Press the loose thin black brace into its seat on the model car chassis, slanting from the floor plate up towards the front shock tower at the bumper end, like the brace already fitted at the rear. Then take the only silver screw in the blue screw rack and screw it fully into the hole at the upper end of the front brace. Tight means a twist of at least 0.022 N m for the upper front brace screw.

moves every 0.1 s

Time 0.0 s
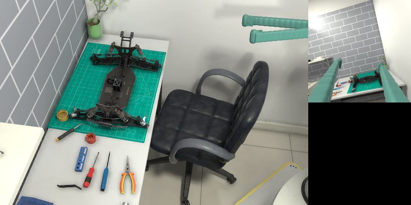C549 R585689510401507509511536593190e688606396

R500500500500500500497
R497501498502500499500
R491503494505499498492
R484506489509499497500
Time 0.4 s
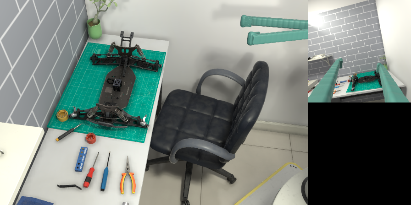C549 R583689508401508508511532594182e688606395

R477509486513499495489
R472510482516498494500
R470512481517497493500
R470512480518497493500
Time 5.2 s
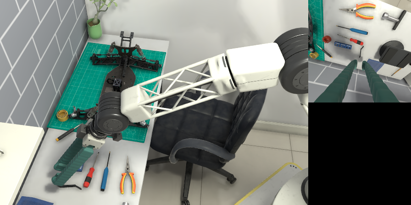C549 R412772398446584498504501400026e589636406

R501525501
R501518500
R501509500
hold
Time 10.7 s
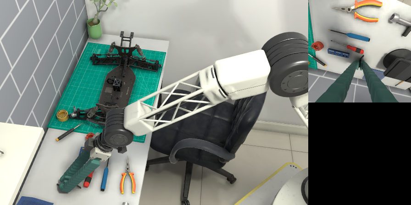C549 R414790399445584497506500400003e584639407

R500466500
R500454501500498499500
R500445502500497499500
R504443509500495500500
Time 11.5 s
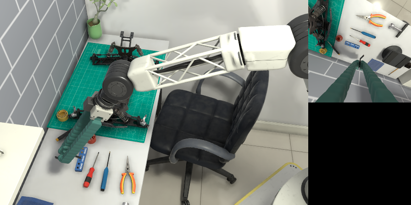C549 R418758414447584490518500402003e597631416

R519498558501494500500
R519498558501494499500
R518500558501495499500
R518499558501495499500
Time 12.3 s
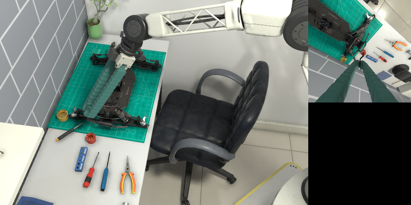C549 R434757464449584480535499406003e603631442

R518498558501495500500
R518499557501494500500
R518501557501494500500
R518507557500495500500
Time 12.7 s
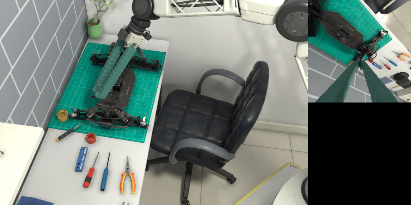C549 R441756489451584476544500410003e603634456

R518512557500495500500
R517518556501496500500
R516519553501497500500
R513516544
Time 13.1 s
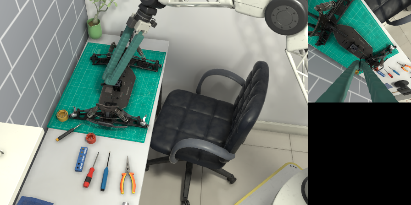C549 R448762510452584473549500413003e601641471

R511513533
R507508523
R505505516
R503502508
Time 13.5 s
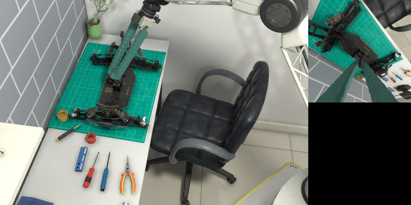C549 R452767524453584473550500413003e601644477

R501501502
hold
hold
R501510502500499500500
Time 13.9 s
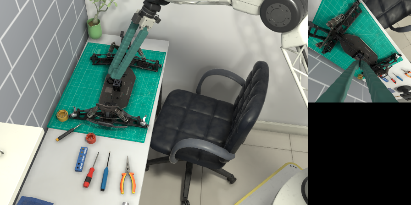C549 R452767524453584473549500413003e601644477

R503519504
R502521504
R501513502
R501510500
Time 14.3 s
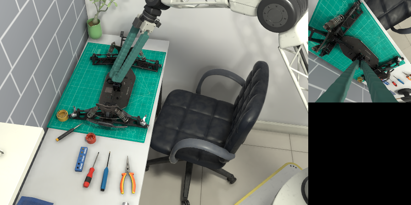C549 R453774526453584472550500414003e599646480

R501506500
R500503500
hold
hold
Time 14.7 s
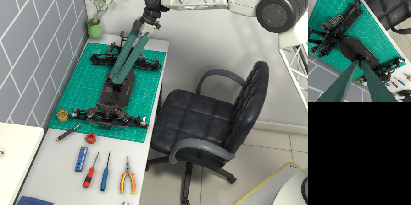C549 R453777526453584473550500413003e599646480

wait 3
R500500500
R500501500
R500502500
R500502500
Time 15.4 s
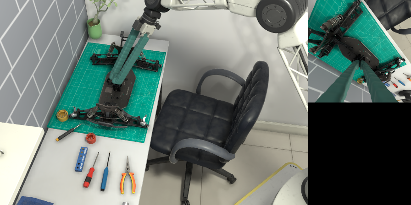C549 R453777526453584473550500413003e599646480

R501502500
hold
R500500500
hold
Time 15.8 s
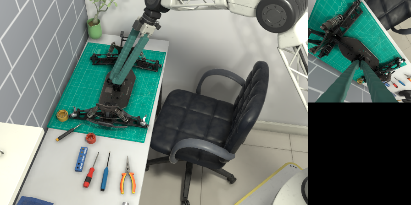C549 R453777526453584473550500413003e599646480

hold
hold
hold
hold
R500500500500500500512
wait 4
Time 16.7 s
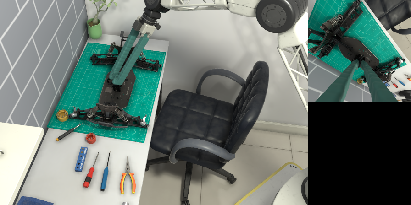C549 R453777526453584473550500413015e599646480

hold
hold
hold
R501495500500500500515
R501490500500499500533
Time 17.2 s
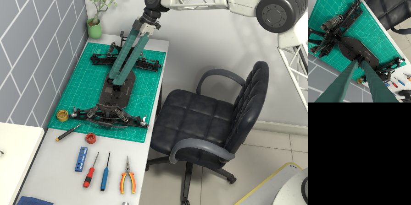C549 R453776526453584473550500414018e599646480

R500486500503495500500
R500488501507490499540
R500489500513481497540
R500490500517473496540
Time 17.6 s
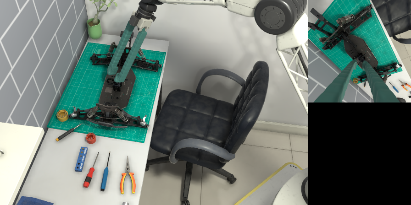C549 R453771526460589476567510427035e597647478

R500491500518469495540
R501492501517467494540
R501496503516466493540
R501498505514466493540
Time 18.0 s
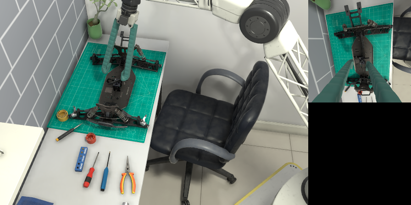C549 R453768526477596482592516465066e586654476

R501500508512466493540
R501503508511467492536
R502505506509471492500
R501505502506475493500
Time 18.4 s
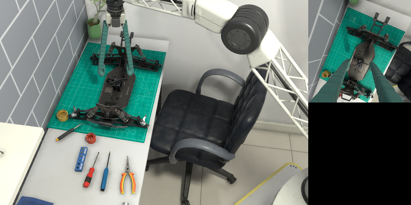C549 R454769529495600492598506519107e573665476

R501504502504481494500
R501504501503487495500
R500502499501493497500
hold
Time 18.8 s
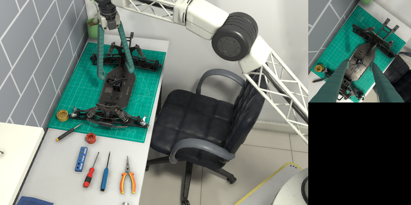C549 R454770530502600495594500535111e566672475

hold
hold
R501507500
R501514499
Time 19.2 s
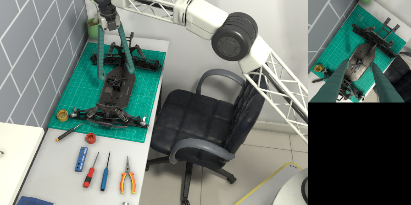C549 R454772530502600495594500535111e566672475

R501517499
R501516499
R501516499
R500516500
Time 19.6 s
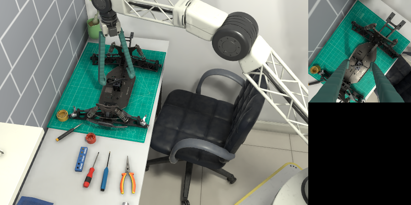C549 R454779529502600495594500535111e566672475

R500513500
R501510500
R500506500
R500505500
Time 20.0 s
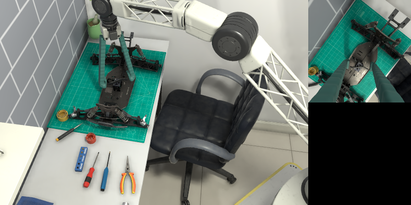C549 R454783529502600495594500535111e566672475

hold
hold
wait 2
R500499500500500500483
hold
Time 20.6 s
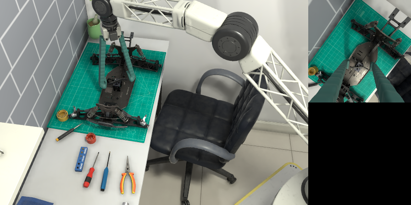C549 R454784529502600495594500535111e566672475

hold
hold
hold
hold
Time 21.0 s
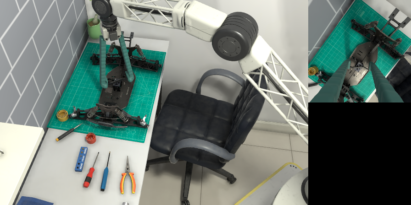C549 R454784529502600495594500535098e566672475

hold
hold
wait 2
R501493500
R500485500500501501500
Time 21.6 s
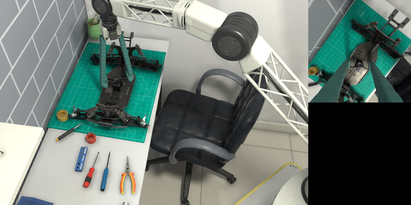C549 R454783529502600495594500535097e566671475

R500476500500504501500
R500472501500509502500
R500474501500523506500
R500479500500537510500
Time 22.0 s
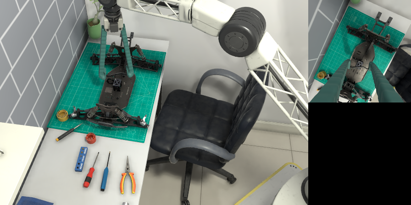C549 R454772529495600495599505510099e571666474

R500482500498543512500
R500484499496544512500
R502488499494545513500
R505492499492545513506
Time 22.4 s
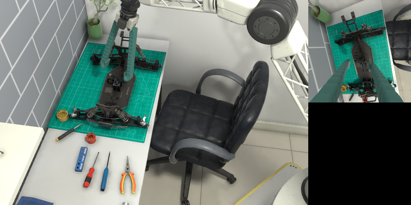C549 R455766529475597499582520446099e589648468

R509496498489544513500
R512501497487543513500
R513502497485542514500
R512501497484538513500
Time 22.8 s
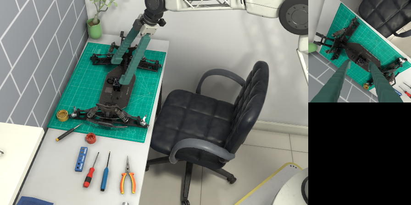C549 R459766528455589502529516406095e608633461

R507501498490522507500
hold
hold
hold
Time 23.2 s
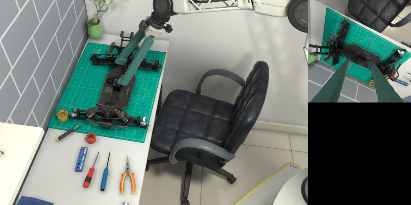C549 R460767528452588502516512402095e613630459

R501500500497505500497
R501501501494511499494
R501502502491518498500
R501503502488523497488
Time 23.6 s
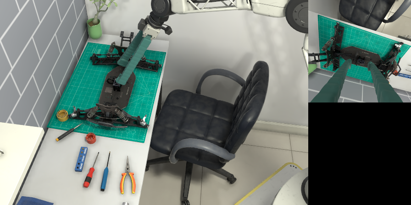C549 R461767528454589502497501400087e612631460

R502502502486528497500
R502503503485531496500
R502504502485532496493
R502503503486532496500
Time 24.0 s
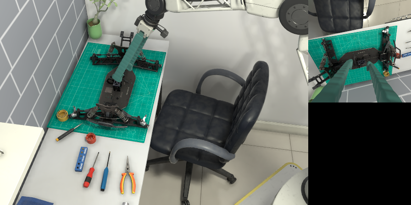C549 R462769529460592502453482414074e608633461

R502502502486533496500
R502503503487533496493
R502504503487534496500
R502503502488535496490
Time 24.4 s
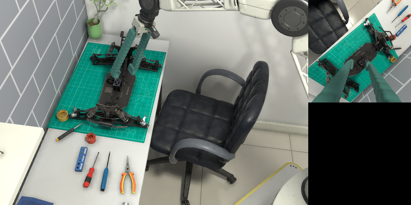C549 R462770530467595502417472452065e603636463

R502503503488535496500
R502503503489535496500
R502504504489535496493
R502504502490536496500
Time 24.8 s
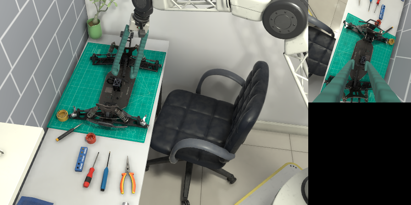C549 R463771531474597501403474505052e598640465

R503503503491537496500
R503503503491537496492
R502503503492538496500
R502503503493538495490
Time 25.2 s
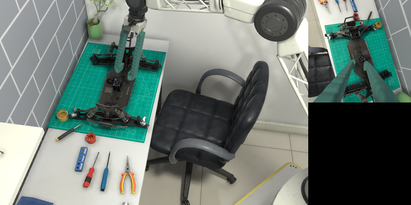C549 R464773533480598501417483552044e593644467

R502503502493538495500
R502505503494538495500
R502503503495538496492
R502503502496538496500
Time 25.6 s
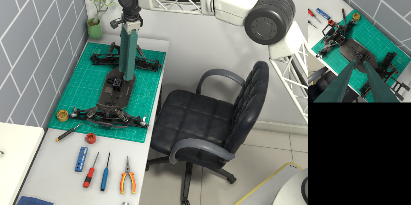C549 R465774534489599501464495593030e587649469

R502504503496539495494
R502503502497534496500
R502502502498526497500
R502501501499518498500
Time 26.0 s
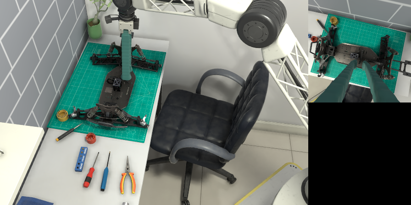C549 R466775535494600501505499600027e583654471

R501502502499512498500
R501499501500507499500
hold
hold
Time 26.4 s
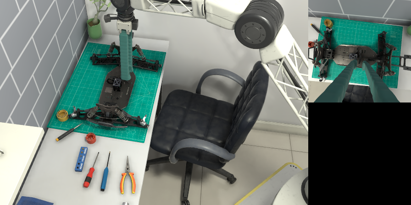C549 R466776535496600501517500599027e581655471

hold
R502507499500500501496
R504514498500500502495
R504517498500500503500
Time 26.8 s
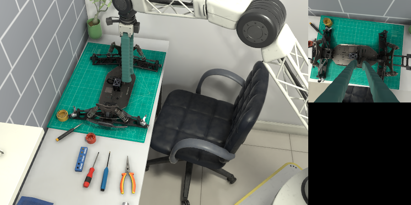C549 R467780535495600501517500599027e582654471

R502516499
R501514500
R501512500
R500508500
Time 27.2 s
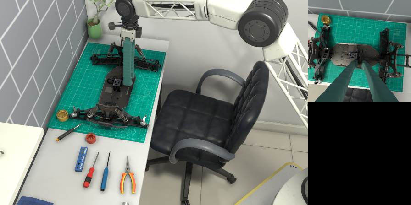C549 R467785535493600501517500599022e584653471

R500506499
R500504499
hold
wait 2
R500501500
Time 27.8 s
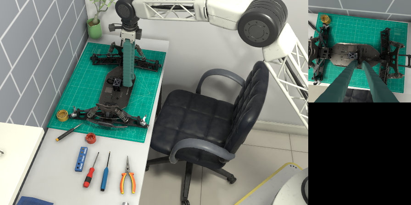C549 R467787534493600501517500599022e583653471

hold
R500502500
R501502500
R500503500
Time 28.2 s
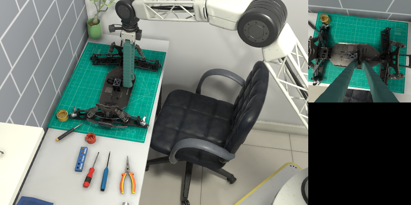C549 R467788534493600501517500599022e583653471

R500502500
R500502500
hold
R500502500
R500503500
R500500500
hold
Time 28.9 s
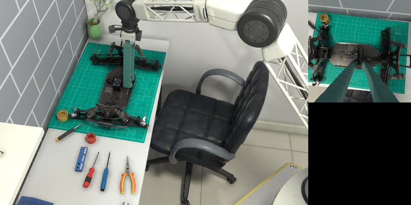C549 R467789534493600501517500599022e583654471

hold
hold
hold
hold
R500500500500500500478
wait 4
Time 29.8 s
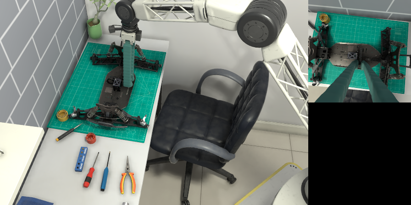C549 R467789534493600501517500599011e583654471

R500499500
hold
hold
hold
